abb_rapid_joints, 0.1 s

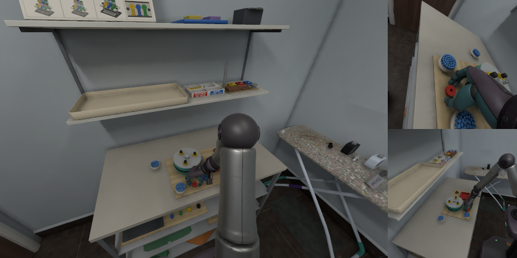R joints 23 38 0 111 61 42 -130, 477 -51 23, 0 0 -100, 56 83 0, 34, tips 15 22 125, 23 72 126, 7 72 125, -10 40 66, -21 39 59. Torso joints 697. Base. Camera 25 122 741, 77 -29 -57, -35 -94 0
MoveAbsJ [23.1,37.6,0.4,111.0,61.2,41.8,-130.0], vmax, fine, tool0;
g_MoveTo 34.3;
Set_thumb [14.7,22.4,124.5];
Set_index [23.4,71.7,126.0];
Set_middle [6.7,71.6,125.2];
Set_ring [-10.0,40.1,66.0];
Set_little [-21.4,39.4,59.4];
Set_torso [697.3];
Set_base [0.0,0.0,0.0];

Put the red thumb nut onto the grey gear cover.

g_MoveTo 20.5;
Set_thumb [14.7,28.4,124.5];
Set_index [23.4,64.7,125.0];
Set_middle [6.7,61.8,125.2];
Set_ring [-9.9,40.1,65.6];
Set_little [-20.7,39.6,59.1];
